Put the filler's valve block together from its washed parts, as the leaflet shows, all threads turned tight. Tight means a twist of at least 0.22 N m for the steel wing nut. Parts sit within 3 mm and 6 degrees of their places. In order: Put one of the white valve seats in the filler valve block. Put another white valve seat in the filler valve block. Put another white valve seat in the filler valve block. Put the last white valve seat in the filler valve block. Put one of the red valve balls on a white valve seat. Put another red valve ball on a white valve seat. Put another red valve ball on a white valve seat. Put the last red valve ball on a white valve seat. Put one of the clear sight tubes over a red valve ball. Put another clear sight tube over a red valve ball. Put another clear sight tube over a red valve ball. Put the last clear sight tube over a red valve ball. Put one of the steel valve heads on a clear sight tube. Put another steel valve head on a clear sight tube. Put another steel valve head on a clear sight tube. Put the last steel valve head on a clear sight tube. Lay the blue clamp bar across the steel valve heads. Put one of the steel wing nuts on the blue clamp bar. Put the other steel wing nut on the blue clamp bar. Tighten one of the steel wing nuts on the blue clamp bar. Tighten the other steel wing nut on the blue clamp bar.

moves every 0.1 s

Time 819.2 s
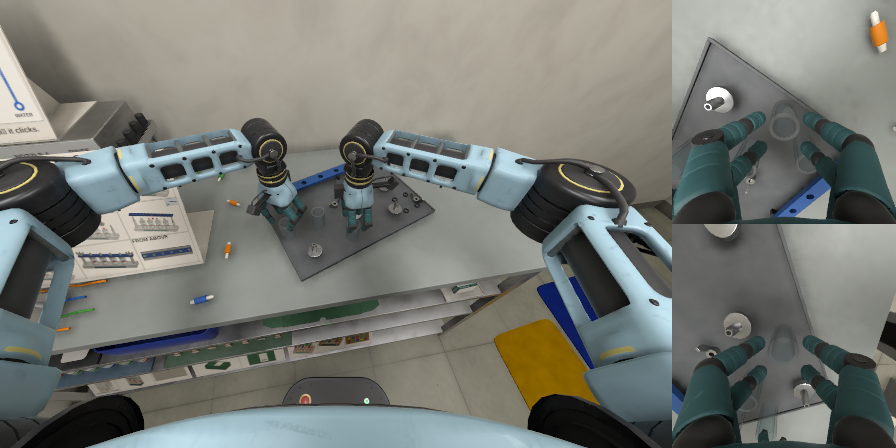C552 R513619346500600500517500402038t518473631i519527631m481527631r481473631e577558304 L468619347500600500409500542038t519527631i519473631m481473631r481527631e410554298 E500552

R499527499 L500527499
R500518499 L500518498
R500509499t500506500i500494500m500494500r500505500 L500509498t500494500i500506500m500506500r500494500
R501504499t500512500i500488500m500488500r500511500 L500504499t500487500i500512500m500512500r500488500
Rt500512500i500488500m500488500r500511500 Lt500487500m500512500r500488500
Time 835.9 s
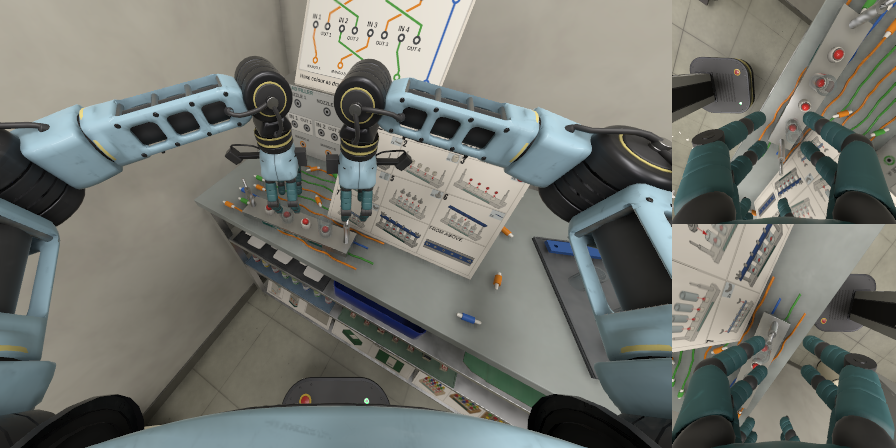C552 R511591333500600501504501400038t519473631i519527631m481527631r481473631e580546303 L476591339500600501494499600038t519527631i519473631m481473631r481527631e412544298 E500552

Le502499501
R501500498500498500500
L500500499499500500500
hold
hold
hold
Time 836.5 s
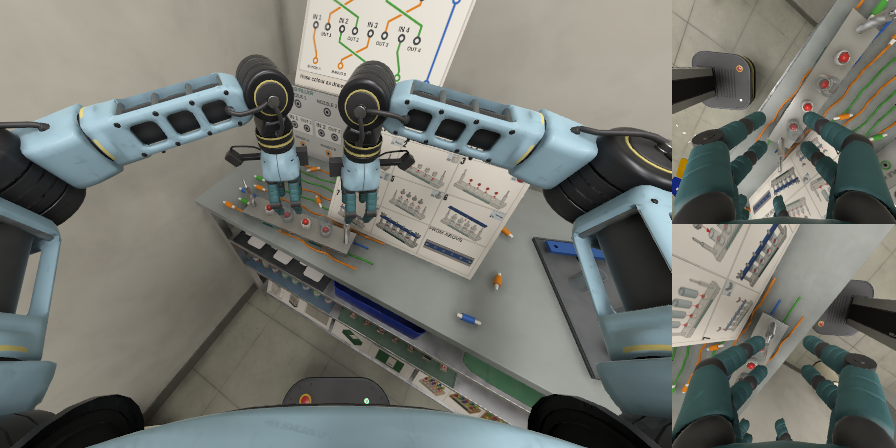C552 R512591333500600501508501400038t519473631i519527631m481527631r481473631e582546302 L477591338500600500491500600038t519527631i519473631m481473631r481527631e412544298 E500552

B500498498
B499491492
B497481483
B496471474
B494463465
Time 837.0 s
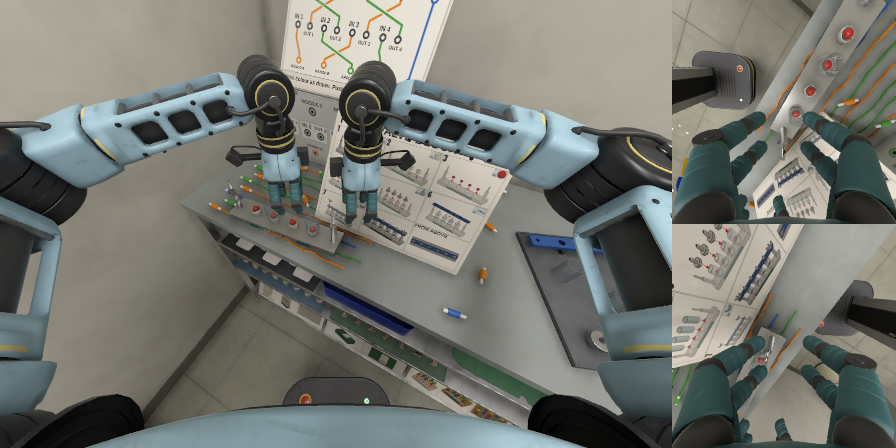C552 R513591333500600501508501400038t519473631i519527631m481527631r481473631e584546302 L478591338501600500491500600038t519527631i519473631m481473631r481527631e415544298 E500552

B492455458
R502499499500500500500 B491448452
R500499498 B490443447
B489439443
B489436441
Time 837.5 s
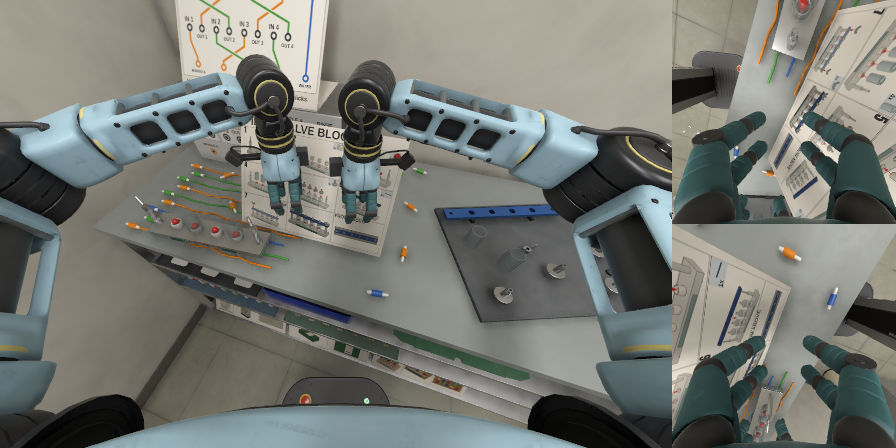C552 R512591333500600500508500400038t519473631i519527631m481527631r481473631e582546302 L477591338500600500491500600038t519527631i519473631m481473631r481527631e413544298 E500552

B489435440
B488435440
B488437441
B489441444
R499499498 B491446449
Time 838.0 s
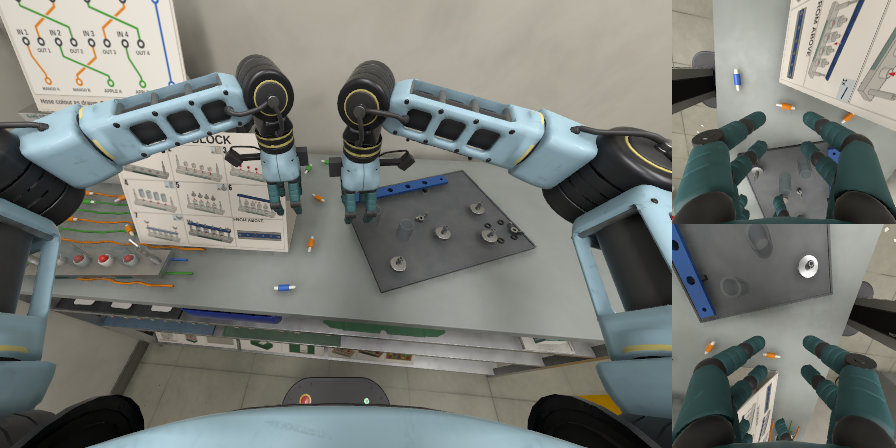C552 R512591333499600500508500400038t519473631i519527631m481527631r481473631e581546302 L477591338500600500491500600038t519527631i519473631m481473631r481527631e411544298 E500552

B492452456
B493459462
B495467469
B497476478
B498486488
